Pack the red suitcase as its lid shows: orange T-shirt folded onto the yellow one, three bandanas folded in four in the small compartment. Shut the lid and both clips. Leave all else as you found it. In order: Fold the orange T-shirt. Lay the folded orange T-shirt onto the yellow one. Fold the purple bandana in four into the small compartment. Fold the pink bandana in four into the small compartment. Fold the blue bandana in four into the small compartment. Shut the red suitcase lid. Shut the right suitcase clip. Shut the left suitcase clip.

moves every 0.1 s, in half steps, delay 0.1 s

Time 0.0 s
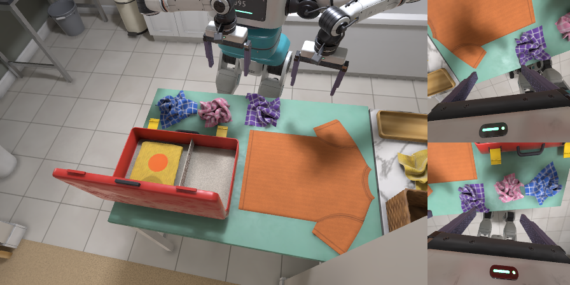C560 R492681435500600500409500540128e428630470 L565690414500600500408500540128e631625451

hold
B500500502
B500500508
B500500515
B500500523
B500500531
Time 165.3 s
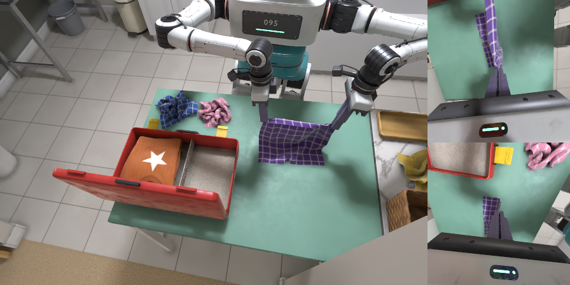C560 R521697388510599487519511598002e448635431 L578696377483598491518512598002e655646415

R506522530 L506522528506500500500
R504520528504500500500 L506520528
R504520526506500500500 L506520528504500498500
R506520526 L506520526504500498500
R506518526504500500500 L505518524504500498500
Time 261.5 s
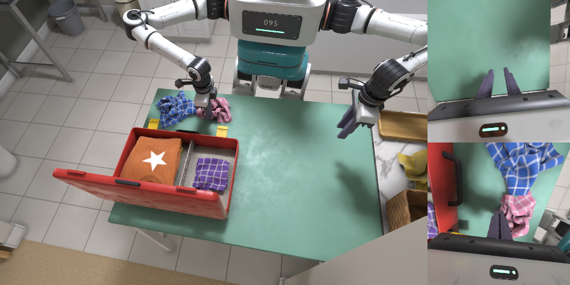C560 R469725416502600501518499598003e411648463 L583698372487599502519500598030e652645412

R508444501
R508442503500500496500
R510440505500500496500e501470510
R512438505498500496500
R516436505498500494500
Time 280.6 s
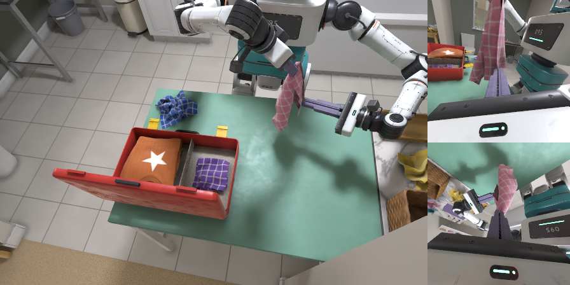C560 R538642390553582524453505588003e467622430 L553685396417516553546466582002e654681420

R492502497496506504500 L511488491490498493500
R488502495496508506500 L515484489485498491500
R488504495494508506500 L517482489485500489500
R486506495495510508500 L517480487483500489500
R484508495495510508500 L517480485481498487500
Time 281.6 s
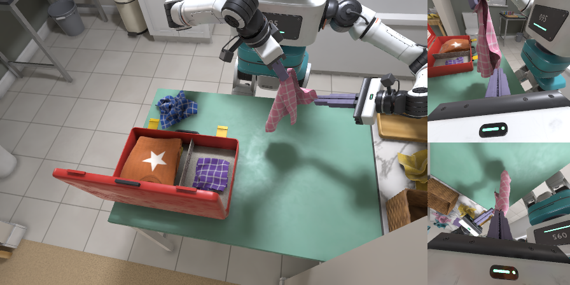C560 R531645387545589509467508594003e459620434 L561676389422546543539482590002e655672417

R479514491493514510500 L513480481477498483500
R477516489495514510500 L509484479477498483500
R477516489497514510500 L505486480477498483500
R477518489499516510500 L501486480479498481500
R477520489499516508500 L499488480481496479500
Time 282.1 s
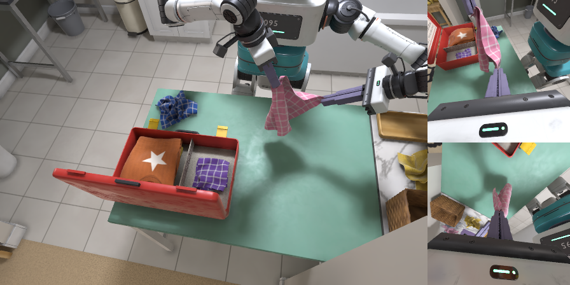C560 R525650385537593498478511597003e454618436 L564671384430565530536496593002e652668413

R477522489500516508500 L497490480485494477500
R477524489501516510500 L495492480488492475500
R477526489501516510500 L495490478488492475500
R475528490500516508500 L495490476488492475500e474462476
R477528489500516508500 L495492476489492477500e477456479
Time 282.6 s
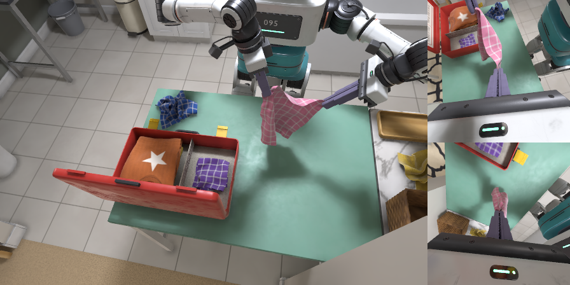C560 R519656382528596493492509599003e452618437 L564668378446583516530501595002e644662404

R477528489500516508500e496500500 L495492476489492477500e477456483
R479530489500514508500 L497494476489492479500e477456485
R479530489500514508500 L497494476489492479500e477458487
R479528489500514506500 L495496478491492479500e477458489
R481528491500514506500 L495496478491492481500e477458491
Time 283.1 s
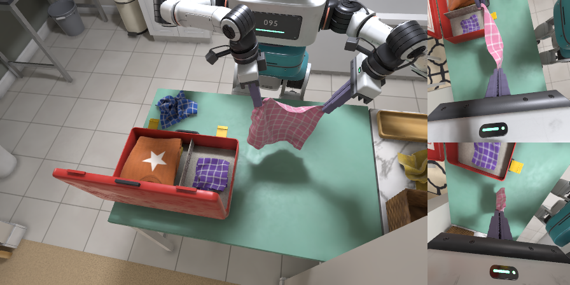C560 R513664379520598490506509599003e450619437 L562666372465593504524505597002e637650399

R481528491500512506500 L495498480491494483500e478460493
R483526491500510506500 L497498482493494484500e480464495
R483522491500510506500 L497498482493494486500e480470495
R488520493500508506500 L497500484493496486500e484476497
R494512496 L499500490
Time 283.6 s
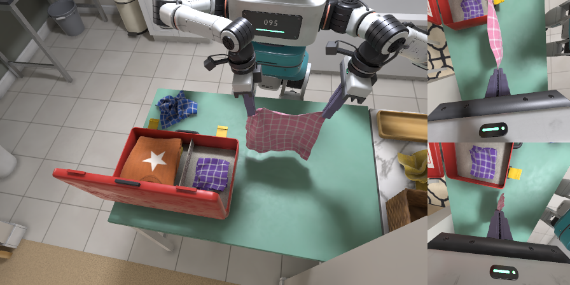C560 R508671376513599489516509598003e449620437 L561666367481598496519508598002e631640397

R498504500500502500500
R500500500
hold
hold
hold
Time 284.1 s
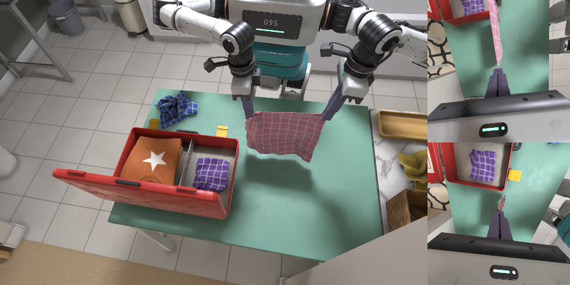C560 R507673376512599489518509598003e449621437 L561666365484599494519509598002e630638397

hold
hold
hold
hold
hold
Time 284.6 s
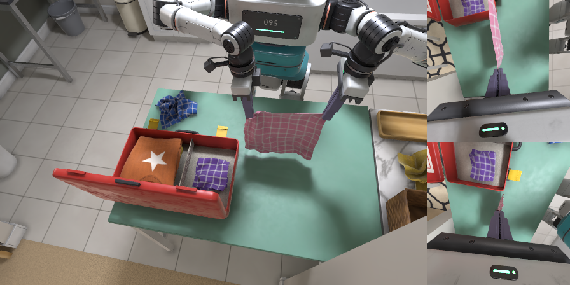C560 R507673376512599489518509598003e449621437 L561666365484599494519509598002e630638397

hold
hold
hold
hold
hold
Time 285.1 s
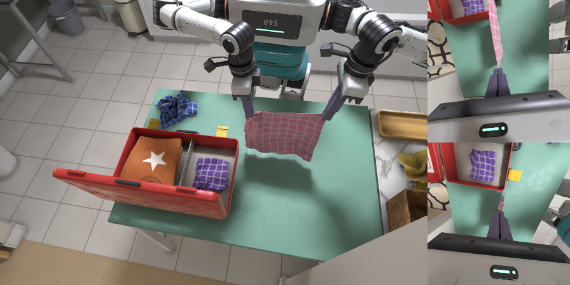C560 R507673376512599489518509598003e449621437 L561666365484599494519509598002e630638397

hold
hold
hold
hold
hold
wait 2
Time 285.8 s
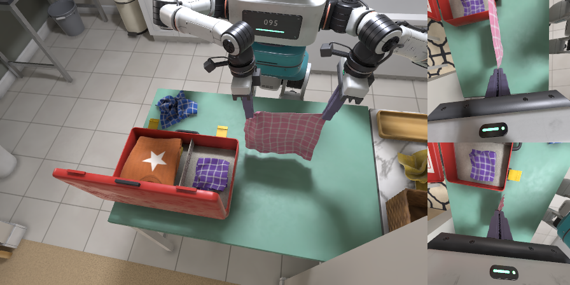C560 R507672376512599489518509598003e449621437 L561666365484599494519509598002e630638397

hold
hold
hold
R500508504 L504510502
R500516508 L510518505e517500509
R501520510 L513522509e523500513
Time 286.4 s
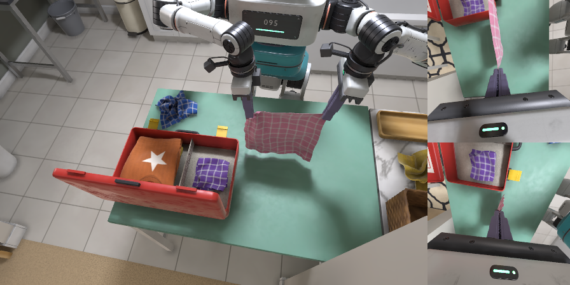C560 R507673376512599489518509598003e448621437 L561667366484599494519509598002e631639397

R501520514 L511520511e523502513
R501520516502500498500 L509520515e517502509
R499518518 L507518520502500498500
R501516524502500500500 L507516524
R502516528 L508516528502498500500
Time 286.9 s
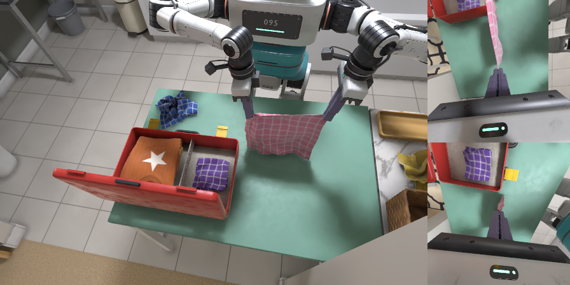C560 R507678380513599489518508598003e445623438 L564672369485599494519509598002e636639400

R504516532504500500500 L508514530504500500500
R504516534506500500500 L506514532506500498500
R504516532506500500500 L506518532506500498500
R504518532506500500500 L508520532
R504522532506500500500 L508520532504500500500
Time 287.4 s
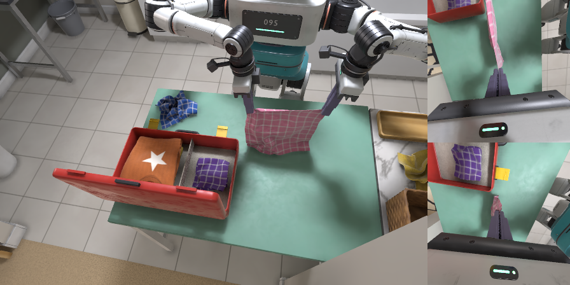C560 R508683388513599493518505598003e441624440 L565677377486599498519505598002e639642402

R504524532506500500500 L506522532506500498500
R504524530506500500500 L506524530506500498500
R504524530506500500500 L506524530506500500500
R506524530506500500500 L508524532506500500500
R506524530506500502500 L508526532506500498500
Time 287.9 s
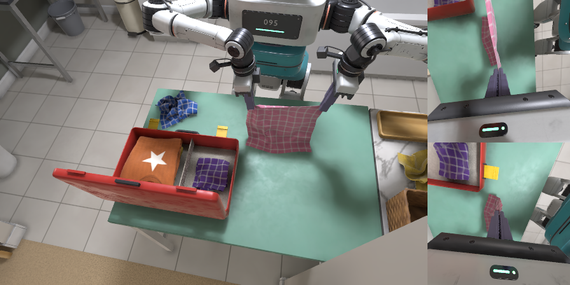C560 R510689396513599497518500598003e439626440 L567683386486599502519501598002e643645404

R504526530506500502500 L506526532506500498500
R504526530506500500500 L506524532506500498500
R504524530506500500500 L506524530506500500500
R504522530506500500500 L506522530506500500500
R506522530506500500500 L508522530506500498500e511502509
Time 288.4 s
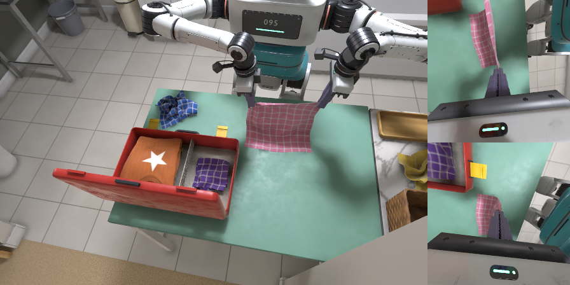C560 R511696405513599503518495598003e437628440 L568690395487599507519496598002e646647406

R506522528 L508522530506500498500e511502509
R504522528504500502500 L506520530e511504509
R504520528506500502500 L506520530504500500500
R506520528506500500500 L506520528
R506518526 L506520526504500498500
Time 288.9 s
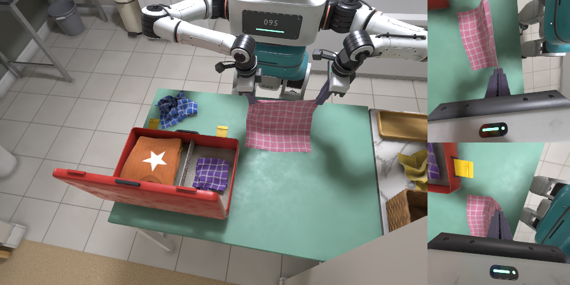C560 R513702412513599507519491598003e436630440 L570695403488599511519491598002e649649409

R504518526504500500500e498500502 L506518526504500498500
R501518524 L506516526504500500500
R503516522504500500500 L505516524504500500500
R503514522 L505514522504500498500
R503514520504500500500 L505514520
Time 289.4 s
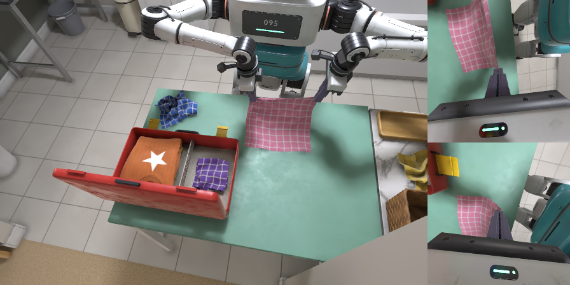C560 R514707419513599510519487597003e436632440 L571700410488598514519488597002e652651411

R503512516 L503512518502498500500
R501506510
L502502504502500500500
hold
R500500500
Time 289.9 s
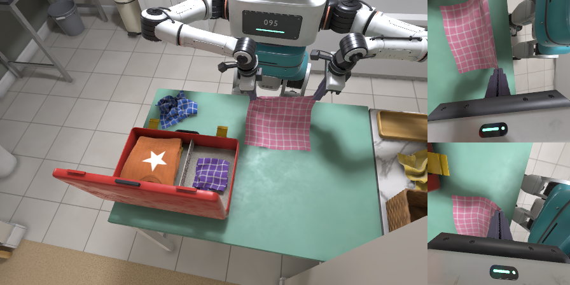C560 R514709423514598512519486597003e435633440 L572703413489598516518486597002e653652412

hold
R500500498 L500500498
R498502492500500502500 L499500490
R495504486498500502500 L497502482
R495504482 L497504478
R495504480498500500500 L497504478
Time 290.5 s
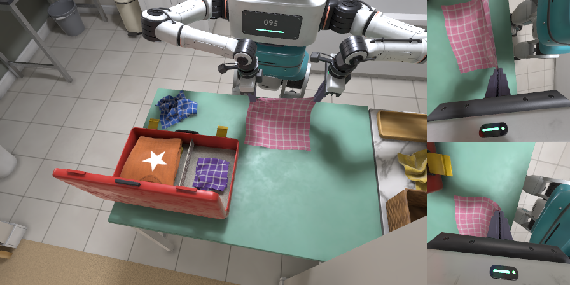C560 R514709420513599511519487597003e436633439 L571703411489598516518486597002e652652411

R495506478496500502500 L495504476500500498500
R495508478 L494506474
R495508476496500502500 L494508472502500500500
R495506476 L494508472502500500500
R495506476496500500500 L494508470
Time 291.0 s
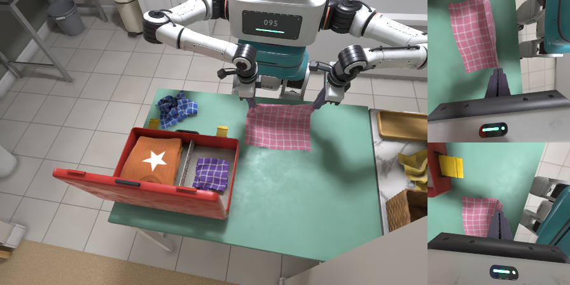C560 R513711414512599508519490598003e437634438 L570705404489598518518484597002e650653409

R495508476496500500500 L494508470502500498500
R495510476496500502500 L494510470e487496489
R494510474496500502500 L494512470502500498500
R495510476496500502500 L494512468504500498500
R495510476496500502500 L494514468504500498500
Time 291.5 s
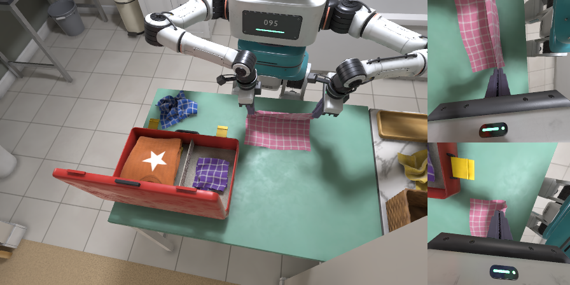C560 R512713408511599505519493598003e437635437 L568708396491598520518482597002e646653405

R497512476496500502500 L494516468504500498500
R497512478496500502500 L494518470506500498500
R495514480496500502500 L494520472506500498500
R495514480496500502500 L494520474504500498500
R497516482 L495522476504500498500
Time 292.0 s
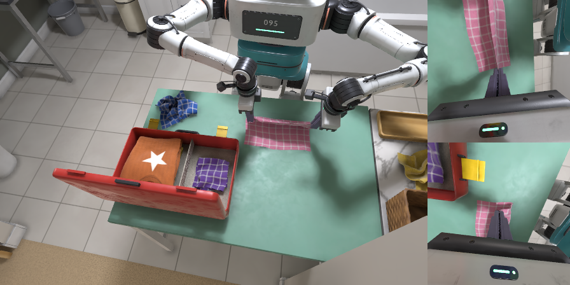C560 R510717402509600502519497598003e439637436 L567712388493597525518476595002e641655401

R497518482496500502500 L497524476506500498500
R495520482 L497524478506500498500
R497518484498500502500e510502493 L497526480506500498500
R497518486498500502500 L497526482506500496500
R497518486498500502500 L497524484506500498500
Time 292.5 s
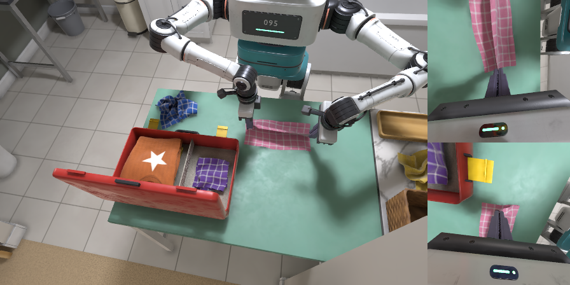C560 R510722397507600499519499598003e441639434 L566719382495595531518470594002e636658397

R497520488 L497524486504502498500
R497518490500500502500 L497524488504502498500
R498516492 L497524490506500498500
R498516492500500502500 L500524492506500496500
R498516494 L500522492506500496500
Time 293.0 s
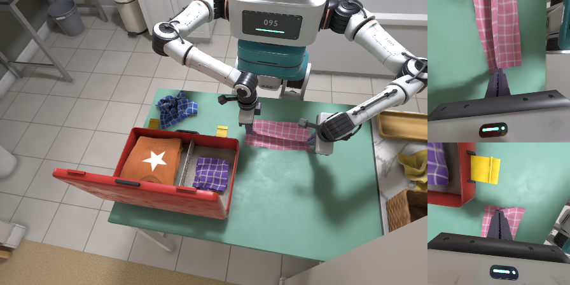C560 R509727394505600499519500598003e443641432 L565726378497593536518465592002e630661395

R500514496 L500516492504500498500
R500508498 L500510496
hold
hold
hold
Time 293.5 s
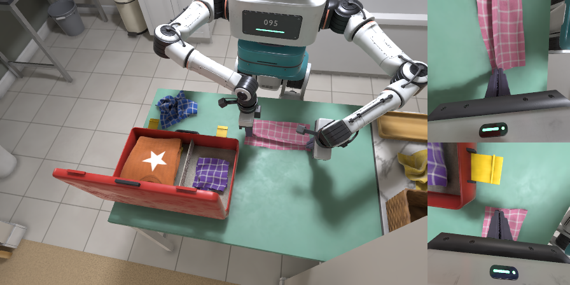C560 R509729393505600499519500598003e443643432 L565729377499592538517463591002e628663394

R500506500 L500502502
R500512500500500502500 L502506502
R500514500500500506500 L502508502
R498510498501500510500 L502508502
R498506498500500508500
R498504500500500504510
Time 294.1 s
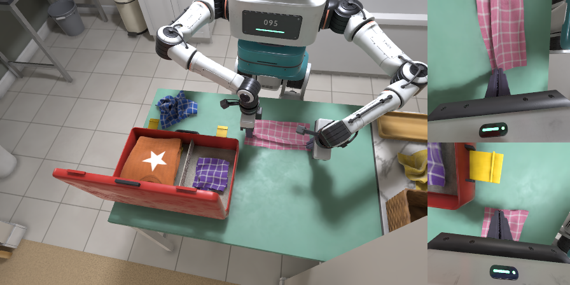C560 R509732393501600500519500598003e446643430 L565730378499592538517463591002e628663394

hold
R500502500
hold
R500500500500500500505
R500500498
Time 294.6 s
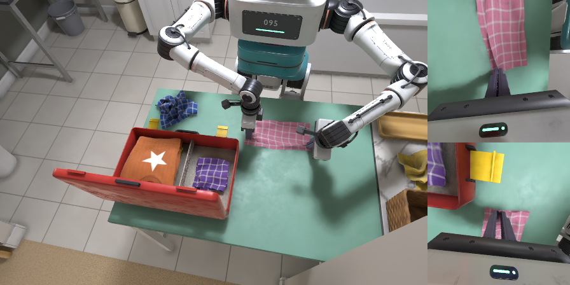C560 R509732393499600500519501598013e447643430 L565730378499592538517463591002e628663394

R500500494500500500505
R500500494
R500500494500500500505
R500500492
R500500494500500500505 L500500500502500500512
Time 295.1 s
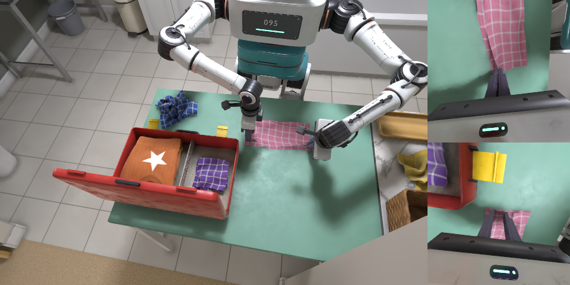C560 R508732392499600500519500598028e447643430 L565730378499593538517463591002e628663394

R500500494
R498500494 L500500500500500500520
R498500494
R498500494 L500500500500500500505
R500500494
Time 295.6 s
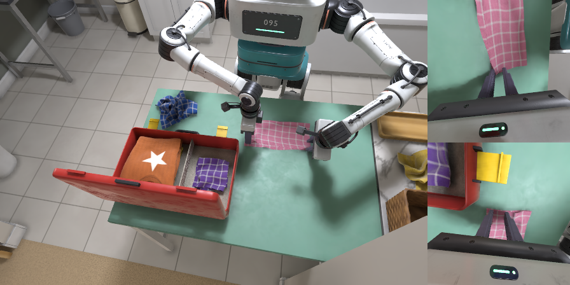C560 R508732390499600500519500598033e448644429 L565730378499592538517462591022e628663394

R500500496500500500503
R500500498500500500503
R500498498500500500503
R500478498500506500497 L500494496
R500456500500514500500 L498486492
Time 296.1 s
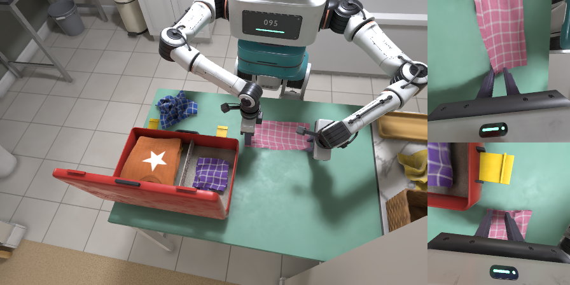C560 R508732389499600500519500598036e448644429 L565730378499592539517462591026e628663394

R500460500500518500500 L498482492
R500474500500518500500 L500482492e498486498
R500486500500520500500 L501482490
R502490502500520500500 L500482492
R502494500500512500503 L500490496
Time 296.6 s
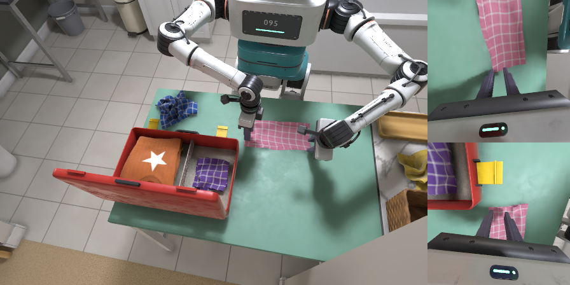C560 R508724389499600500534500594033e448639430 L565726375499592538517462591026e627661393

hold
hold
hold
hold
hold
R500498502500510498500 L500492498
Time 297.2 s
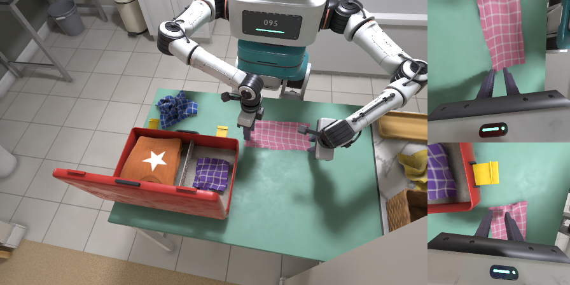C560 R508723389499600500539500592036e448639430 L565725375499592539517462591026e627660393

R502494502500522498500 L502484496498500500500
R504490500500526498500 L502480496496500502500
R508490500500524500504e508486500 L504480498494500502500
R508490501500526500500e510484499 L504478500492500504500
R508492501500526500506 L506478500492500504500
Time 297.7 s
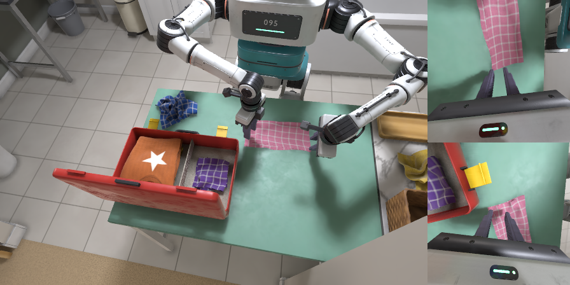C560 R509721389500600500556500583036e448637431 L565720374498594535518466592026e628659393

R510492501500526500500 L508478500492500504500
R512492501500528500500 L508478498492498504500
R514494503500528500500 L510478499492498504500
R514494501500528500505 L512478499494500504500
R516494501500528500500 L512478499494500504500
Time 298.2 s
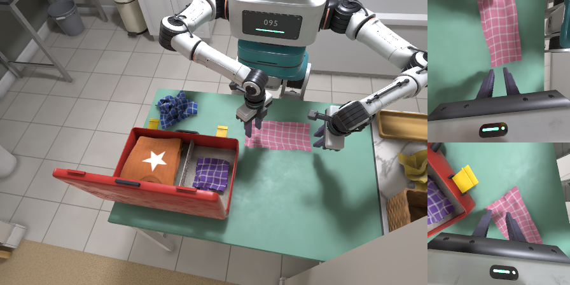C560 R513719390500600500576500565047e451635430 L568714374493596528518474595026e634656397

R518494503500528500500 L512478497492500504500
R520496503500526500500 L514478497492500504500
R520496503500526500505 L516478499492500504500
R520496503500528500500 L516480499492500504500
R522496503500528500500 L516478499492498504500
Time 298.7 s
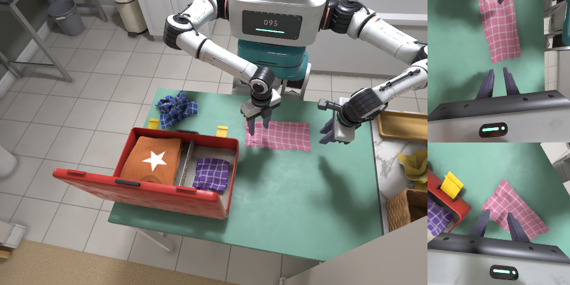C560 R518718391500600500590500543052e455633429 L572708374489597521519482596026e640654400

R524498502500526500500 L518478499492498502500
R524498502500526500504 L518480499492500502500
R524498502500526500500 L518482499494500504500
R524498502500524500503 L520482499494500504500
R524498502500524500500 L520482499494500504500
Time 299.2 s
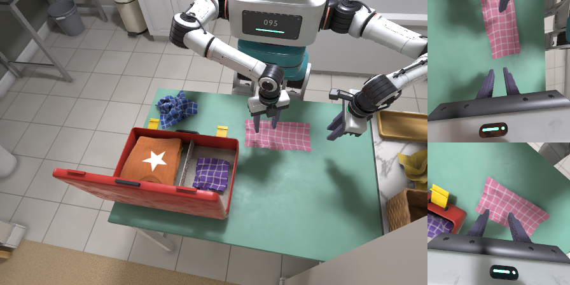C560 R524717392500600500598500519059e460632428 L576703373485598514519489598026e646653405

R524498504500524498500 L520484501494500502500
R526500504500522498500 L518484501494500502500
R526500502500522500504 L518484501494500504500
R524500502500522500500 L520486501494500504500
R524500502500520500503 L520488501494500502500
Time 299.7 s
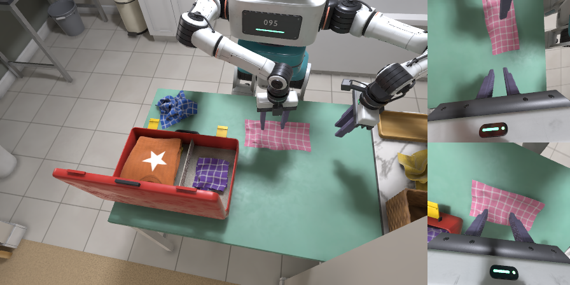C560 R531717392500600500600500497063e466631427 L582698373482598508519496598026e652652411

R522500503500518500500 L516488501494498502500
R520500503500514500500 L514488501496498502500
R512500503500508500500 L510492499498500502500
hold
hold
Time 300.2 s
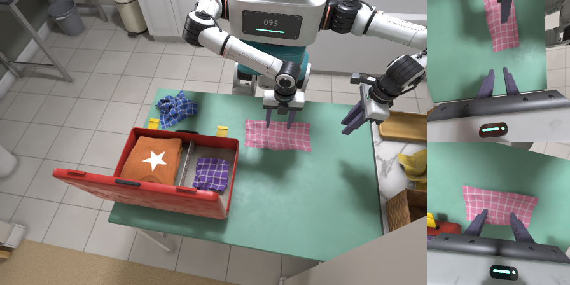C560 R536717393500600500599500485066e471630426 L586695373480598504519500598026e655652415

hold
hold
R500512498500502500500
R500524498
R502532498500502500500
R502536498
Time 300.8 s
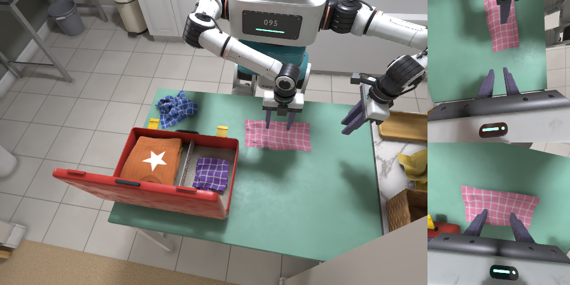C560 R536719393500600500599500484066e471631426 L585695373480598504519500598026e655652415

R502536498
R500536500e508510496
R500534500
R500528500
R500516500
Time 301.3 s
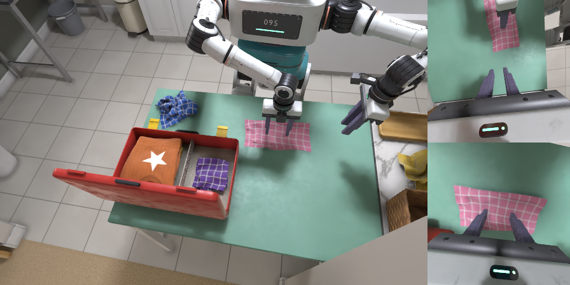C560 R536729393500600500599500483066e473635424 L585695373480598504519500598026e655652415

hold
hold
R500500500
R500502500
R500506500
R500508500
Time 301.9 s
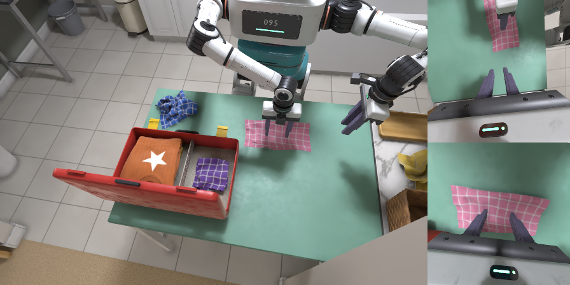C560 R536731393500600500599500483066e473636424 L585695373480598504519500598026e655652415

R500506500500502500500
R500506500
R500506500
R500506500
R500506500500500500493
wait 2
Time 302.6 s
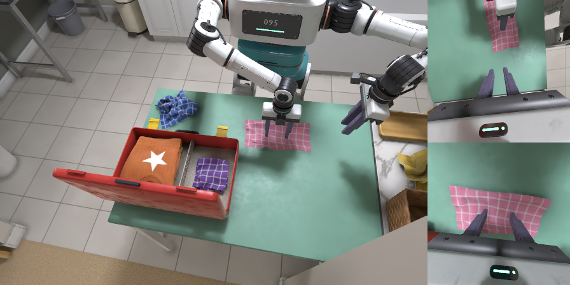C560 R536732393500600500598500482066e474637424 L585695374480598504519500598026e655652415

R500506500500500500504
hold
hold
R498506500500498500496
hold
R500506500500500500500
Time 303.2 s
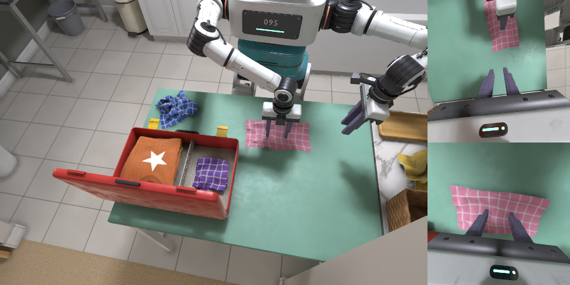C560 R536732393500600500599500483059e474637424 L585695374480598504519500598026e655652415

hold
R500508502500500500495
hold
R498506502500500500495
hold
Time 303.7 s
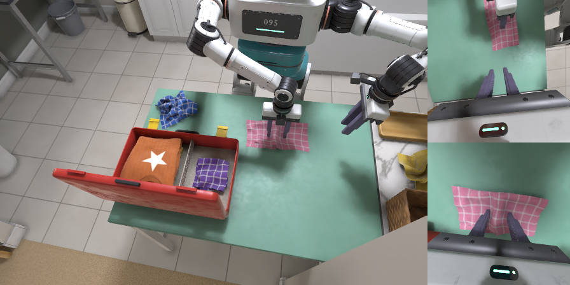C560 R536732393500600499598500483046e474637424 L585695374480598504519500598026e655652415

R500506500502500500495
hold
R500506502500500500495
hold
R498506502500500500496
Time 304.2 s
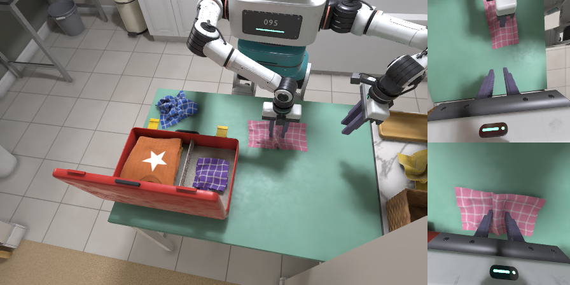C560 R536732393500600500598500482036e474637424 L585695373480598504519500598026e655652415

hold
R500506500500500500494
hold
R500506500500498500496
hold
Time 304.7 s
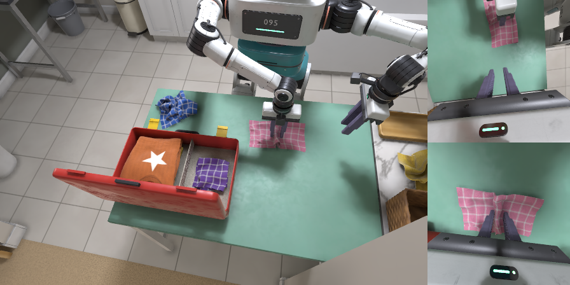C560 R536732393500600499598500482023e474637424 L585695374480598504519500598026e655652415

R498506502502500500494
hold
R500506502500500500496
hold
R498506500500500500495
